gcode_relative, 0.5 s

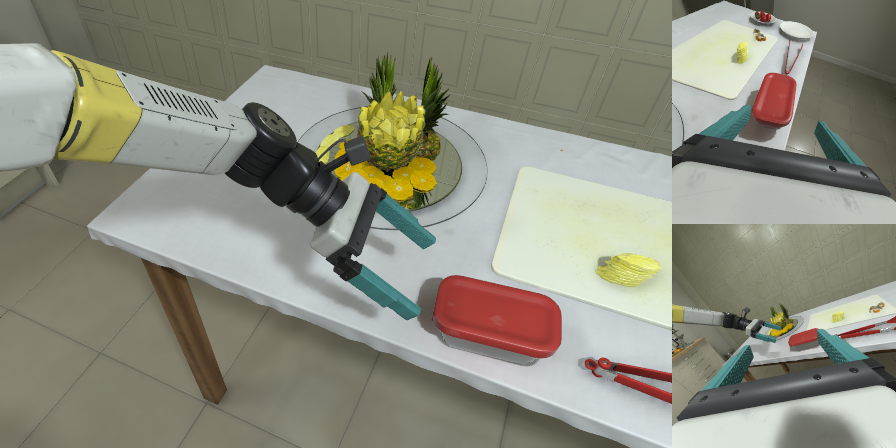R 415 -486 268, 91 38 -14, 35 -91 -22, 110. L 739 -263 139, 11 -78 -62, -99 -13 0, 110. Camera 328 -339 649, 63 29 -72, 41 -91 -1

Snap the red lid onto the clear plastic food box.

T1 G91 G1 X0.1 Y0.1 Z0.0
T2 G91 G1 X-31.4 Y35.4 Z40.0
